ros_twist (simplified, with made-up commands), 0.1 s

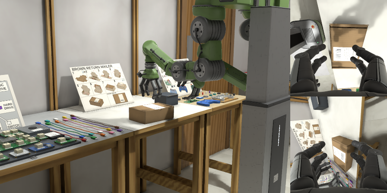R 418 -111 159, 77 -1 -64, -64 8 -77, 68, tips 18 -42 147, 18 42 147, -18 42 147, -18 -42 147. L 515 66 148, 1 -5 -100, 99 -12 2, 68, tips 18 43 146, 18 -41 147, -18 -41 147, -18 42 146. Base. Camera -771 1524 500, 66 -73 -18, -74 -67 0

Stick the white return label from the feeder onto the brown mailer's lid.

right_twist: {linear: {x: 0.001, y: 0.003, z: 0.000}, angular: {x: 0.00, y: 0.00, z: 0.00}}
right_gripper: {position: 0.069}
right_thumb: {thumb_x: 0.000, thumb_y: 0.000, thumb_z: 0.000}
right_index: {index_x: 0.000, index_y: 0.000, index_z: 0.000}
right_middle: {middle_x: 0.000, middle_y: 0.000, middle_z: 0.000}
right_ring: {ring_x: 0.000, ring_y: 0.000, ring_z: 0.000}
left_twist: {linear: {x: 0.029, y: 0.242, z: 0.043}, angular: {x: -0.19, y: 0.06, z: 0.00}}
left_gripper: {position: 0.070}
left_thumb: {thumb_x: 0.000, thumb_y: 0.000, thumb_z: 0.000}
left_index: {index_x: 0.000, index_y: 0.000, index_z: 0.000}
left_middle: {middle_x: 0.000, middle_y: 0.000, middle_z: 0.000}
left_ring: {ring_x: 0.000, ring_y: 0.000, ring_z: 0.000}
cmd_vel: {linear: {x: 0.000, y: 0.000}, angular: {z: 0.00}}
